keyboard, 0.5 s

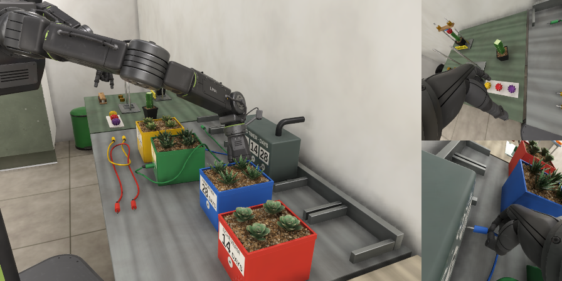R 112 447 841, 21 95 24, 4 24 -97, 0, tips 13 31 90, 16 44 91, 5 37 53, -9 35 47, -18 35 43. L -430 303 1305, 0 95 -30, -44 -27 -86, 53, tips 12 5 105, 12 -84 105, 5 -37 63, -8 -34 55, -18 -33 50. Base. Camera 1300, 0 38 92, 100 -1 0

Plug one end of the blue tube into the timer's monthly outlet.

R> d6 w3 L> x1
